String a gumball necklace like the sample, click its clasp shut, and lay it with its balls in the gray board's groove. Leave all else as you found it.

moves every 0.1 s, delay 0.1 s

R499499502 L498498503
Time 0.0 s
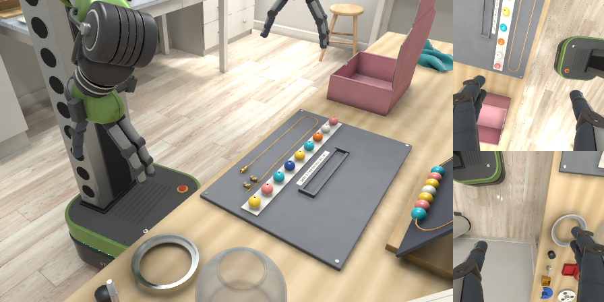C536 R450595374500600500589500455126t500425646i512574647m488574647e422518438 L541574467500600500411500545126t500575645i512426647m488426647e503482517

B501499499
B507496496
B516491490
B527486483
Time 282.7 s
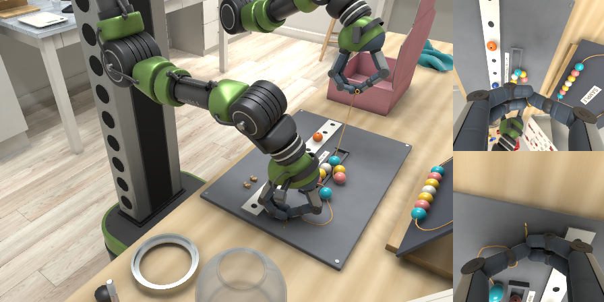C536 R529631375500600500407500536000t500494628i512506630m488505630e449577440 L569590424500593463583479449000t500507629i512497628m488491631e512576521

R500499501
R500498501t500505498i500496498m500496498
R500495501t500508495i500493496m500493496
R500493500t500509493m500492495
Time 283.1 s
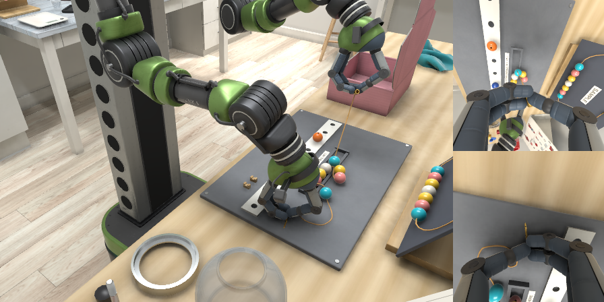C536 R529631375500600500407500536000t500494628i512506630m488505630e449577440 L569590424500593463583479449000t500507629i512497628m488491631e512576521

R500491500i500492496
R499491500
R499493501t500509494
hold
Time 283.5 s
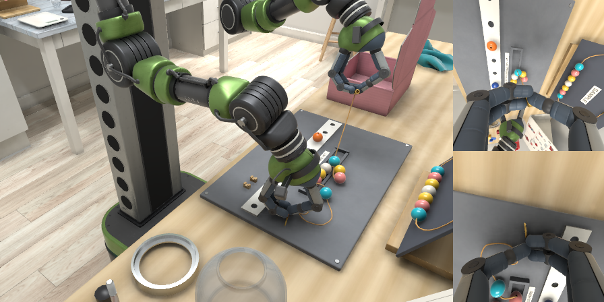C536 R529629375500600500407500536000t500494628i512505630m488505630e449577440 L569590424500593463583479449000t500507629i512497628m488491631e512576521

hold
R500499501
hold
hold
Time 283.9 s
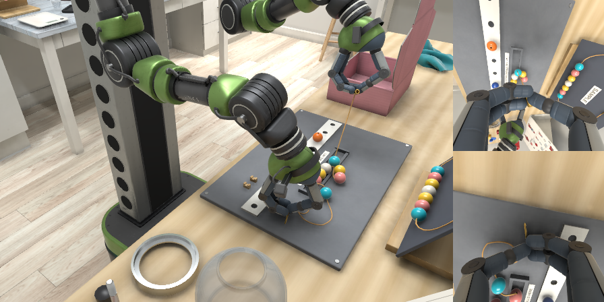C536 R529628375500600500407500536000t500494629i512505630m488505630e449577440 L569590424500593463583479449000t500507629i512497628m488491631e512576521

R499491501
R499482500
R499470500
R499463499499500500500
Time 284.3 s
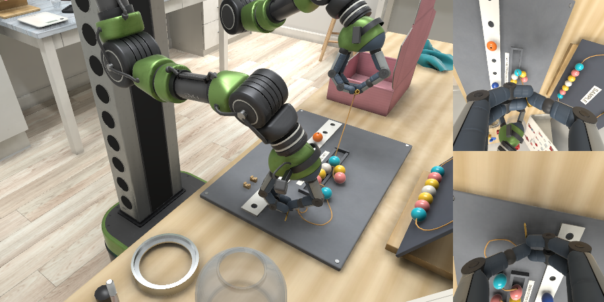C536 R529625375500600500407500536000t500494629i512505631m488505630e449577440 L569590424500593463583479449000t500507629i512497628m488491631e512576521

R498459499498500501500
R498458498496500502500 L500498502
R497458498495501502500 L503494506
R497458497494501502500 L506489510499499500500
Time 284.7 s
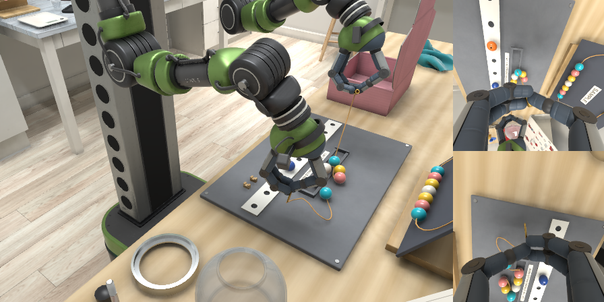C536 R529610374499600496407500536000t500494629i512505631m488505630e451576439 L570590424500593463583479449000t500507629i512497628m488491631e512576521

R496458496494501502500 L509484515499498500500
R496458495494501503500 L511481519499497500500
R495459494495501503500 L512480520
R495460494495501503500 L513479521499498500500
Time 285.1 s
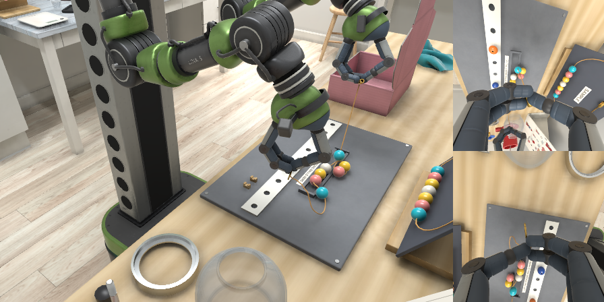C536 R527598372496599490407500537000t500494629i512505631m488505630e452575438 L573585429501592462584479451000t500507629i512497628m488491631e513576522

R494460492495501502500 L513479521499498499500
R494460492494501502500 L513479521499497500500
R493459491494501502500 L512479521499497500500
R494459491494501503500 L513478521499497500500
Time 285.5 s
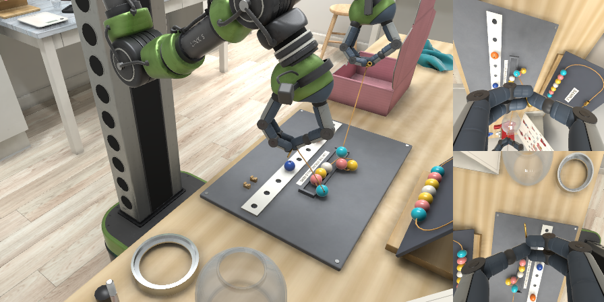C536 R526585369494599484408500538000t500494629i512505630m488505630e456574435 L577579435502592461586478453000t500507629i512497628m488491631e514576523

R493459491494501503500 L513478521
R494460491494501502500 L513478521499498499500
R493462492496501502500 L512479521499498500500
R494464492497500501500 L512479521499497500500
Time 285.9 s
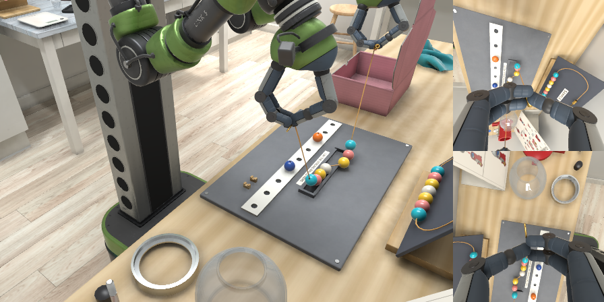C536 R524572366491597478408500539000t500494629i512505630m488505630e460571431 L582572442504592460587477456000t500507629i512497628m488491631e517576523

R494470494 L512479521499497500500
R495477495499500501500 L512479520499497499500
R497485497 L511481518
L509484514499498500500
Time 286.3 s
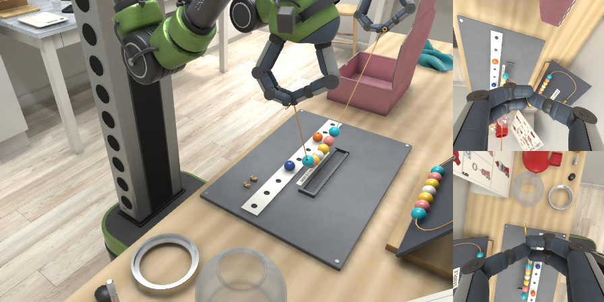C536 R522563364490597476408500539000t500494629i512505630m488505630e464568427 L586565448505591459588476459000t500507629i512497628m488491631e519575523

L506490510
hold
hold
hold
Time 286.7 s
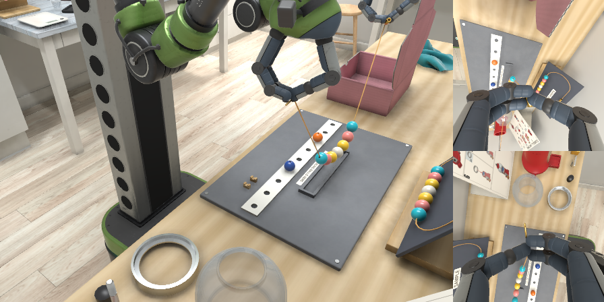C536 R522562363489597476408500539000t500494629i512505630m488505630e465567426 L588562451506591458589476460000t500507629i512497628m488491631e522574523

hold
hold
hold
L499499500
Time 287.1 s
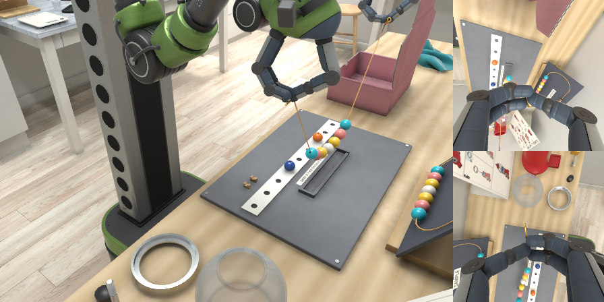C536 R522562363489597476408500539000t500494629i512505630m488505630e465567426 L588562451506591458589476460000t500507629i512497628m488491631e522574523

hold
hold
hold
L499500501
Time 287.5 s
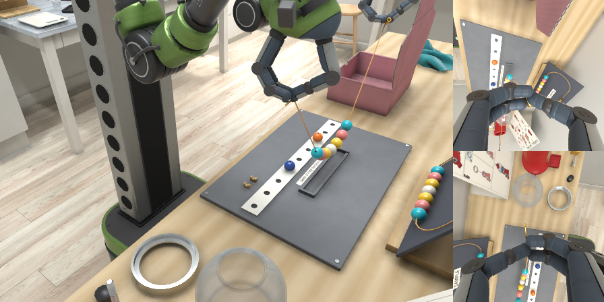C536 R522562363489597476408500539000t500494629i512505630m488505630e465567426 L588562451506591458589476460000t500507629i512497628m488491631e522574523

hold
hold
L499499501
hold
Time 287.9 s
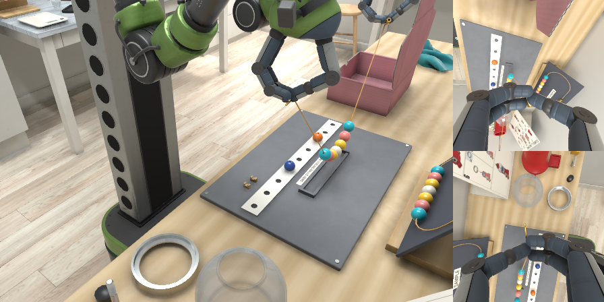C536 R522562363489597476408500539000t500494629i512505630m488505630e465567426 L588562451506591458589476460000t500507629i512497628m488491631e522574523

hold
hold
hold
hold
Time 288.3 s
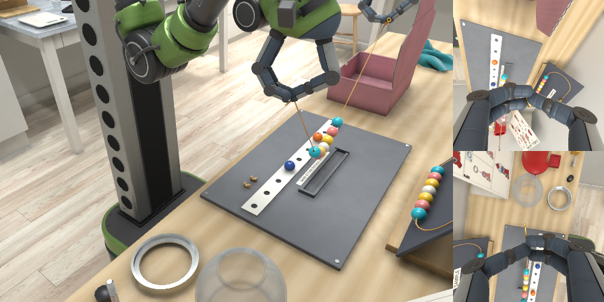C536 R522562363489597476408500539000t500494629i512505630m488505630e465567426 L588562451506591458589476460000t500507629i512497628m488491631e522574523

hold
Ri500492495
hold
hold
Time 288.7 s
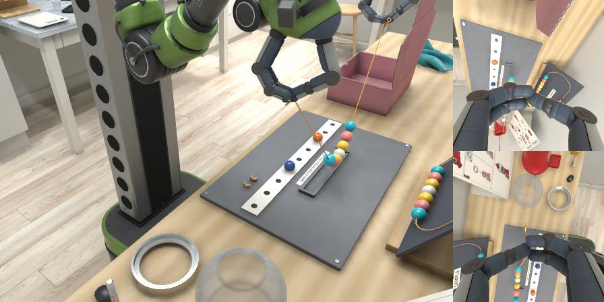C536 R522562363489597476408500539000t500494629i512505630m488505630e465567426 L588562451506591458589476460000t500507629i512497628m488491631e522574523

hold
hold
hold
hold
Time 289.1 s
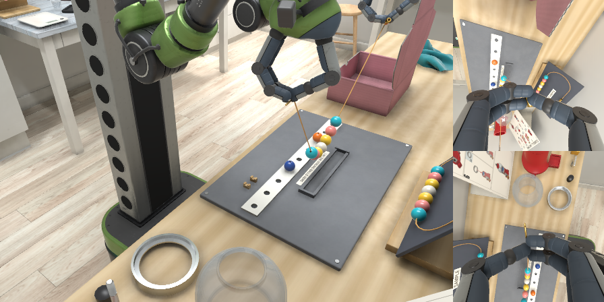C536 R522562363489597476408500539000t500494629i512505630m488505630e465567426 L588562451506591458589476460000t500507629i512497628m488491631e522574523

hold
hold
hold
hold
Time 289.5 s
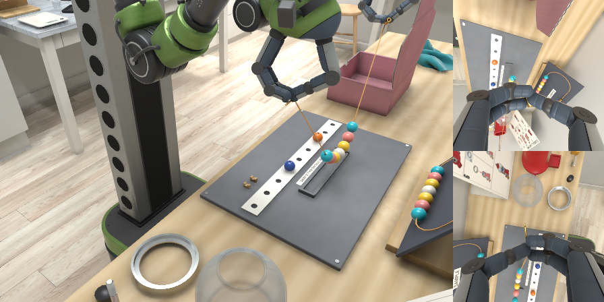C536 R522562363489597476408500539000t500494629i512505630m488505630e465567426 L588562451506591458589476460000t500507629i512497628m488491631e522574523

hold
hold
hold
hold
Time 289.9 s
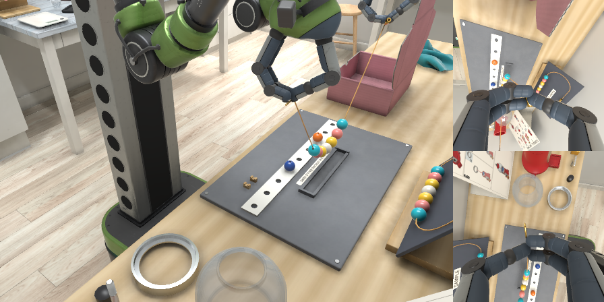C536 R522562363489597476408500539000t500494629i512505630m488505630e465567426 L588562451506591458589476460000t500507629i512497628m488491631e522574523

hold
hold
hold
hold
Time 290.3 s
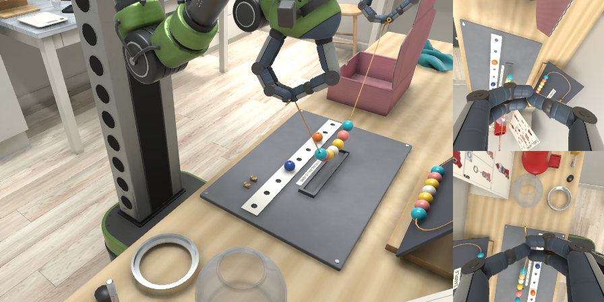C536 R522562363489597476408500539000t500494629i512505630m488505630e465567426 L588562451506591458589476460000t500507629i512497628m488491631e522574523

hold
hold
hold
hold
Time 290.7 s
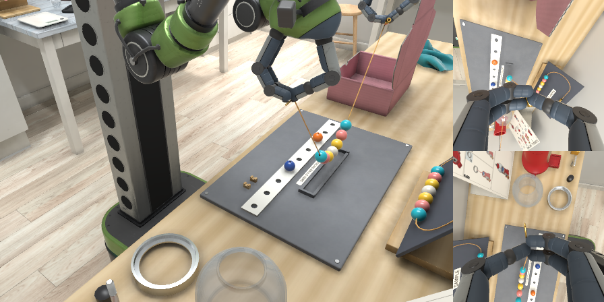C536 R522562363489597476408500539000t500494629i512505630m488505630e465567426 L588562451506591458589476460000t500507629i512497628m488491631e522574523

hold
hold
hold
hold
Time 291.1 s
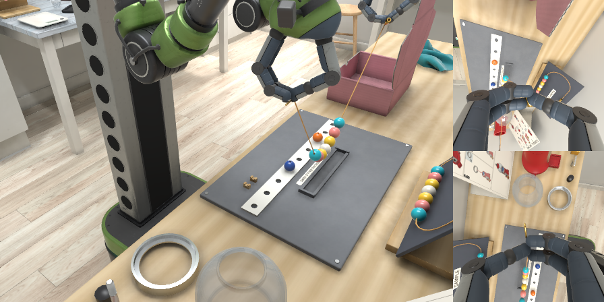C536 R522562363489597476408500539000t500494629i512505630m488505630e465567426 L588562451506591458589476460000t500507629i512497628m488491631e522574523

hold
hold
hold
hold
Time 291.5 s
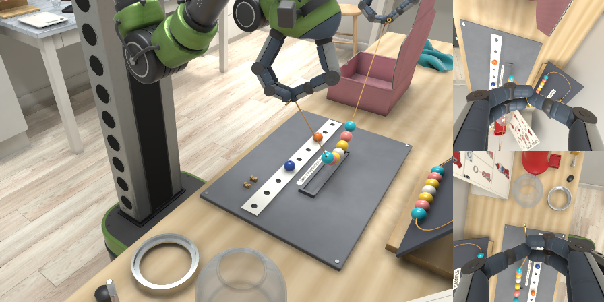C536 R522562363489597476408500539000t500494629i512505630m488505630e465567426 L588562451506591458589476460000t500507629i512497628m488491631e522574523

hold
hold
hold
hold
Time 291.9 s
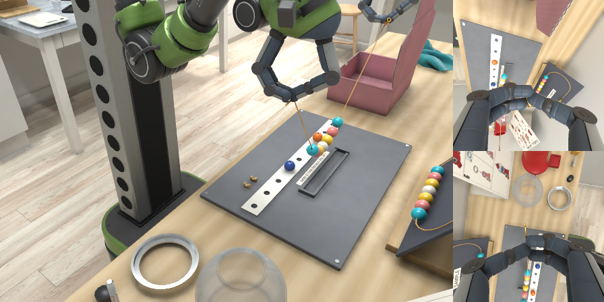C536 R522562363489597476408500539000t500494629i512505630m488505630e465567426 L588562451506591458589476460000t500507629i512497628m488491631e522574523

hold
hold
hold
hold
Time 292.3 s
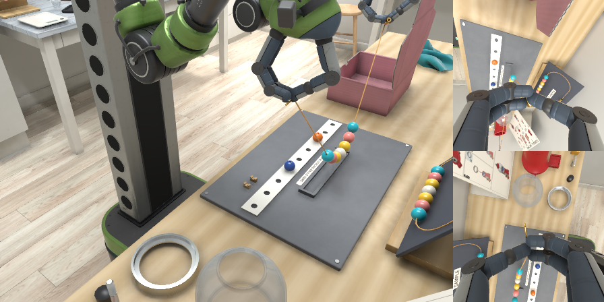C536 R522562363489597476408500539000t500494629i512505630m488505630e465567426 L588562451506591458589476460000t500507629i512497628m488491631e522574523

hold
hold
hold
hold
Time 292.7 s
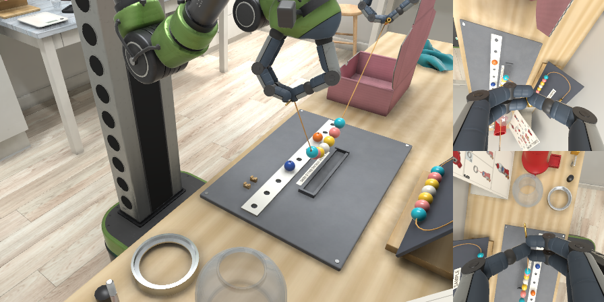C536 R522562363489597476408500539000t500494629i512505630m488505630e465567426 L588562451506591458589476460000t500507629i512497628m488491631e522574523

hold
hold
hold
hold
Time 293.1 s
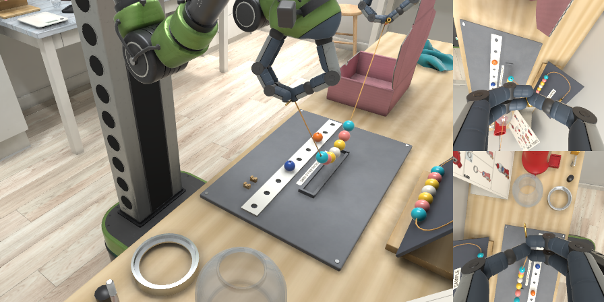C536 R522562363489597476408500539000t500494629i512505630m488505630e465567426 L588562451506591458589476460000t500507629i512497628m488491631e522574523

hold
hold
hold
hold
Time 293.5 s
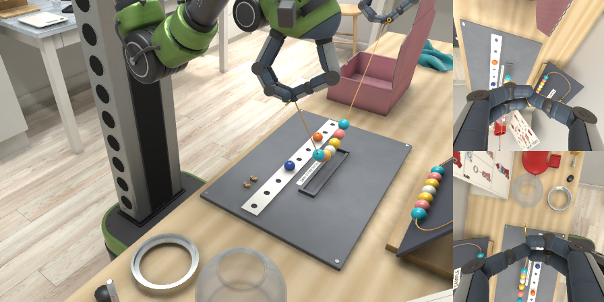C536 R522562363489597476408500539000t500494629i512505630m488505630e465567426 L588562451506591458589476460000t500507629i512497628m488491631e522574523

hold
hold
hold
hold
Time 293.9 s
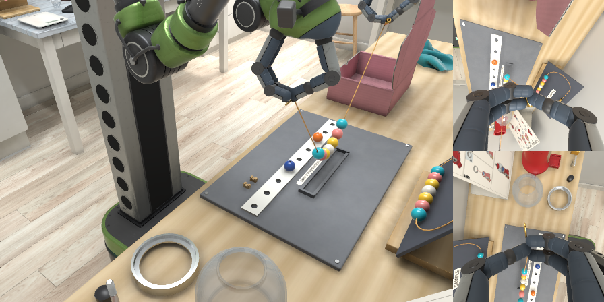C536 R522562363489597476408500539000t500494629i512505630m488505630e465567426 L588562451506591458589476460000t500507629i512497628m488491631e522574523

hold
hold
hold
R499503501 L499503501
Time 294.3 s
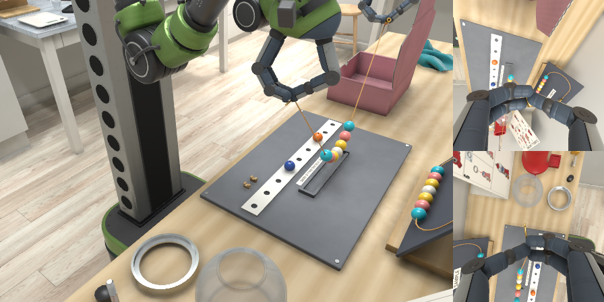C536 R522562363489597476408500539000t500494629i512505630m488505630e465567426 L588562451506591458589476460000t500507629i512497628m488491631e522574523

R499506501 L499506501
R498510500 L499510501
R499511500 L498511500
R498511500 L498511500
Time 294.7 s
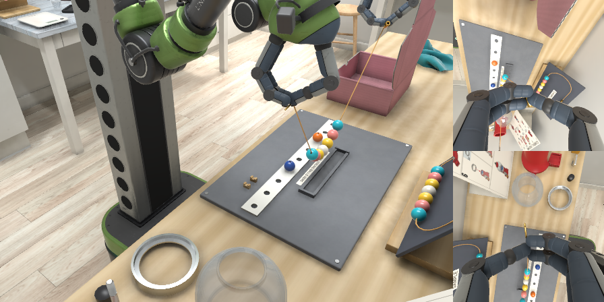C536 R522564363489597476408500539000t500494629i512505630m488505630e464568426 L588564451506591458589476460000t500507629i512497628m488491631e521575524

R499511501 L499511500
R499511500 L499512500
R499511500 L499512500
R499512500 L499512500
